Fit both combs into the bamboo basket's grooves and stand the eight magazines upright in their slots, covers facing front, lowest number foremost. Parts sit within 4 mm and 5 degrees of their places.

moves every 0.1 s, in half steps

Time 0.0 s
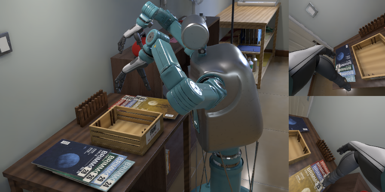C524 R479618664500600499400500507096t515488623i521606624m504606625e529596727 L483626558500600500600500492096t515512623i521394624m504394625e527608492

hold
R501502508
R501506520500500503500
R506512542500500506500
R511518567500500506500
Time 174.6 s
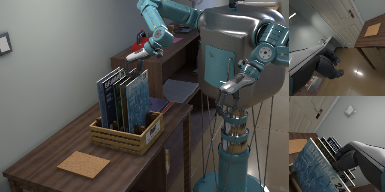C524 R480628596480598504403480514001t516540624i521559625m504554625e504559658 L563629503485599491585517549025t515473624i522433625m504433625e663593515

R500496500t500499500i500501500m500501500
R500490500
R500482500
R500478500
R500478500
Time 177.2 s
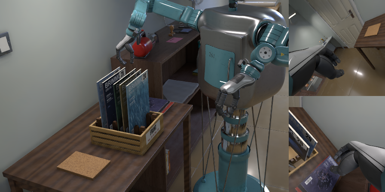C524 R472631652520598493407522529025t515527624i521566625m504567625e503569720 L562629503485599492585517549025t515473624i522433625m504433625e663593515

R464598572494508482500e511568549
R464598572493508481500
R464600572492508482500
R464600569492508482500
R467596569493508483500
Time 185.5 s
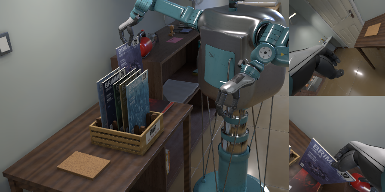C524 R475608664504600503411503545000t515540623i520555625m504554625e506567724 L563629503485599491585517549025t515473624i522433625m504433625e663593515

R498488490503500505500e500478487
R500492494503500503500e502482491
Re502488494
hold
hold
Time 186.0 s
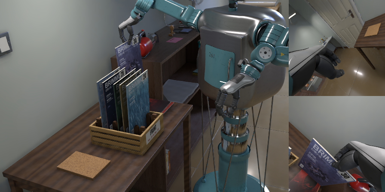C524 R474607663502600505411500545000t515540623i520555625m504554625e506563722 L562629503485599491585517549025t515473624i522433625m504433625e663593515

hold
hold
hold
R497498500500498500500
R494498498500496500500
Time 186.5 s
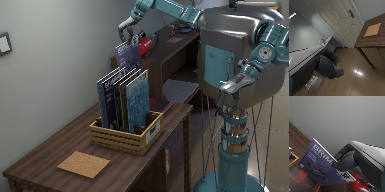C524 R474607663502600505410500544000t515540623i520555625m504554625e506563722 L562629503485599491585517549025t515473624i522433625m504433625e663593515

R491498495500494500500
R488498492500494500500
R483498486500494500500
R478498476500492500500
R472498462500492500500e489484464
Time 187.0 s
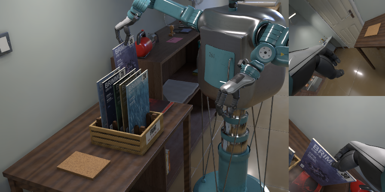C524 R469607659502600505408500538000t515540623i520555625m504554625e505563720 L562629503485599491585517549025t515473624i522433625m504433625e663593515

R468498448
R462498433499498502500
R459500422499498502500
R455502411
R453502407e483490401
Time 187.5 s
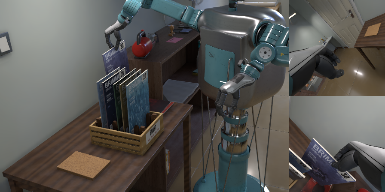C524 R458607639502600505407500537000t515540623i520555625m504554625e500559701 L562629503485599491585517549025t515473624i522433625m504433625e663593515

R453500407e490492399
R455498408
R460500418
R464502429
R472500444
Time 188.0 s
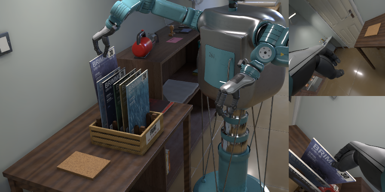C524 R447607617502600505407500537000t515540623i520555625m504554625e498560675 L562629503485599491585517549025t515473624i522433625m504433625e663593515

R480498456
R485498471
R489500482
R495498490t498514494i500491496
R498498496
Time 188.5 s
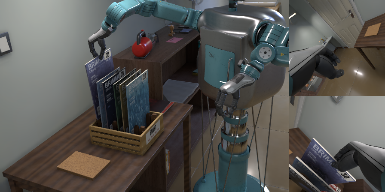C524 R444607611502600505407500537000t515540623i520554625m504554625e499563665 L562629503485599491585517549025t515473624i522433625m504433625e663593515

hold
hold
hold
R502500501
R502502501
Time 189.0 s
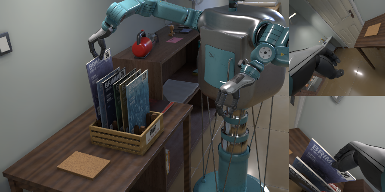C524 R444608611501600505407500536000t515540623i520554624m504554625e499563666 L562629503485599491585517549025t515473624i522433625m504433625e663593515

R500504500
R501508498501502498500
R501508498
R503508500
R502508501
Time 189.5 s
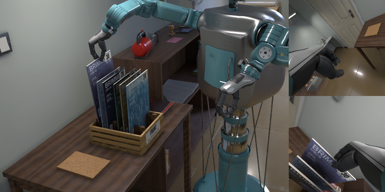C524 R445610611502600505407500537000t515540623i520554624m504554625e499564665 L562629503485599491585517549025t515473624i522433625m504433625e663593515

R500508500500502500500
R500508500
R501510498
R500510500
R500510500
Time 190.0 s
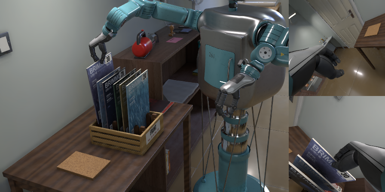C524 R445613611502600505408500538000t515540623i520554624m504554625e499565665 L562629503485599491585517549025t515473624i522433625m504433625e663593515

R500510500
R498510499
R498508496e503500497
R498506493e504498490
R497502492
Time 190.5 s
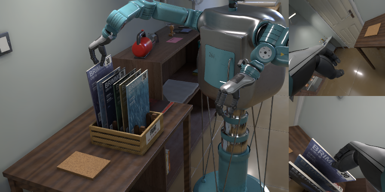C524 R444615610502600505408500538000t515540623i520554624m504554625e499566664 L562629503485599491585517549025t515473624i522433625m504433625e663593515

R497502492
R495504490
R495502490
R497504492
R498506493
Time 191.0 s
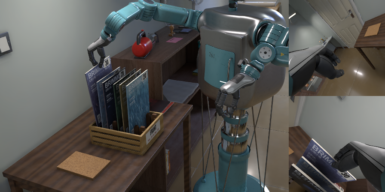C524 R443616607502600505408500538000t515540623i520554624m504554625e499567661 L563629503485599491585517549025t515473624i522433625m504433625e663593515

R498508496
R498508499
R500508500
hold
R500502500
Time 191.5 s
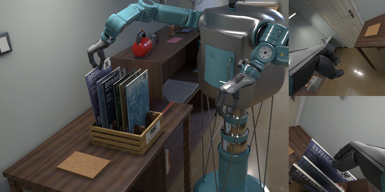C524 R443618607502600506408500538000t515540623i520554624m504554625e499568660 L562629503485599491585517549025t515473624i522433625m504433625e663593515

hold
hold
hold
R503504500497498497500t499512496i500494498
R507512501493496496500t499510496i500496498m500494497
R510522504490494494500t499508498i500496499
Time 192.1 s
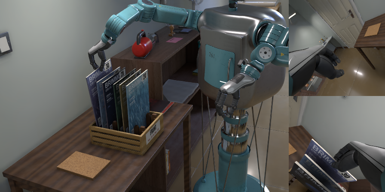C524 R444620607504600502407503536000t515539623i521555625m504553625e498569662 L562629503485599492585517549025t515473624i522433625m504433625e663593515

R510528504488494490500t499508498i500497499m500495498
R510530501489496491500t499507498
R507528501494496495500i500497499m501496498
R503520500t499507497
R500514500m500497498
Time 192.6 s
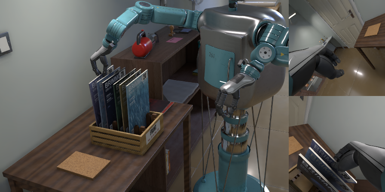C524 R446627607509600496406510532000t515538624i521555625m504553625e496572667 L562629503485599491585517549025t515473624i522433625m504433625e663593515

Ri500498499
Rt499507498
Rm500497499
R500502500
Rt499505498m501498499
R502502504497500500500t499503499i500499500m501498500
R505504510496502502500
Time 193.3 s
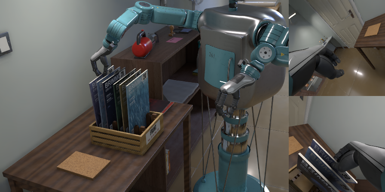C524 R446628608509599495406510533001t514538624i521556625m504553625e495572668 L563629503485599492585517549025t515473624i522433625m504433625e663593515

R508504515495502503500t500502499i500500501
R508504518492500503500t501502500m500498499e496490536
R508502515493500502500t501501500
R506500511496500502500i500500499m500499499
R503500505i500499499
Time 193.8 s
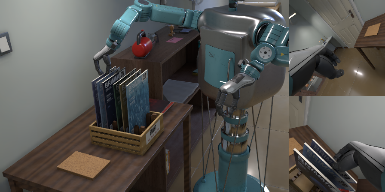C524 R448629611506599490406509533003t514537624i521556625m504553625e494571676 L562629503485599491585517549025t515473624i522433625m504433625e663593515

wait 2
Rt501503499
Rt501508497i500496498m500498499
Rt501514495i499493497m500496498
R500500500500496500500t501515495i499491497m500495498
R498498499500490500500
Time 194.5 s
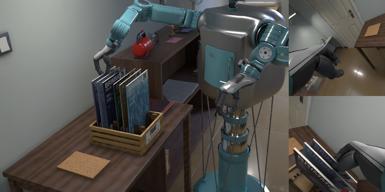C524 R448629611507599490405509530000t515539624i521555625m504553625e494571677 L562629503485599491585517549025t515473624i522433625m504433625e663593515

R500498500500486500500
R500500500500488500500
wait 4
Rt501507498i500496499m500498499
Rt500501500i500499500m500499500
Rt500499500i500501500m500501500
Rt500499500i500502500m500502500
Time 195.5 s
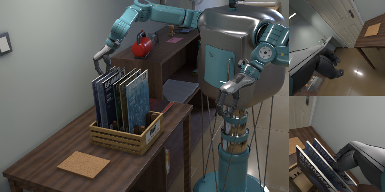C524 R448628611507599491403509524003t515537624i521556626m504554626e494571678 L563629503485599491585517549025t515473624i522433625m504433625e663593515

Rt500498500i500503500m500503500
Rt500498500i500503500m500503500
Rt500497500i500503500m500504500
Rm500505500
Rt500498500
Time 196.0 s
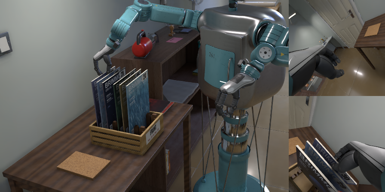C524 R448629611507599491403509524010t515534624i521560626m504559625e494571678 L563629503485599491585517549025t515473624i522433625m504433625e663593515

hold
hold
hold
R500494500
R500488500
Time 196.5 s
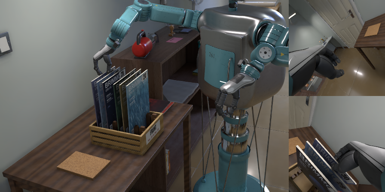C524 R448628611507599491403509524012t515534624i521560626m504561626e494571678 L562629503485599491585517549025t515473624i522433625m504433625e663593515

R500476500
R500464500
R499454507
R500452518498502499500
R499464541500502494500
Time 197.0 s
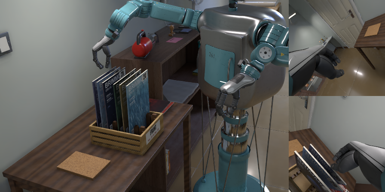C524 R448617614508599490404510525012t515534624i521560626m504561626e495567680 L563629503485599492585517549025t515473624i522433625m504433625e663593515

R497484568499504492500e503490561
R496502594498504487500e502502581
R497516614497506485500e506512597
R497528619497506485500e512520603
R500538616496506483500
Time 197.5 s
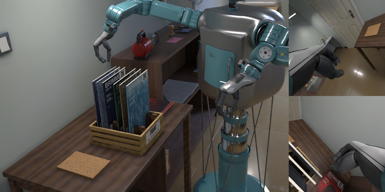C524 R448620641519597487407522529012t515534624i521560626m504561626e496568702 L562629503485599492585517549025t515473624i522433625m504433625e663593515

R502556605497506482500
R503576592499506483500
R506592579497506485500
R507602572496506483500
R509608569496506483500e513538537
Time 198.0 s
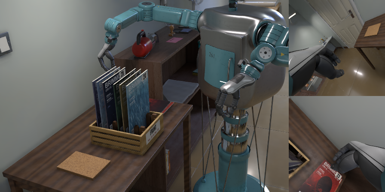C524 R449643664534593483413538533012t515534624i521560626m504561626e500580720 L563629503485599492585517549025t515473624i522433625m504433625e663593515

R509610566496506483500
R510608564495506485500
R509608566496506486500
R509604563496506486500
R508594558496504486500
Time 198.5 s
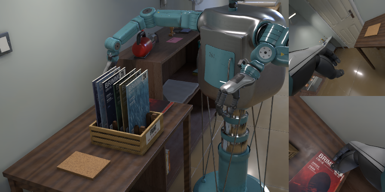C524 R452672681545586477422551536012t515534624i521560626m504561626e503590727 L563629503485599491585517549025t515473624i522433625m504433625e663593515

R508582549496504489500
R506570542498504490500e498518493
R505558534498504493500
R504548530498502493500
R504538522
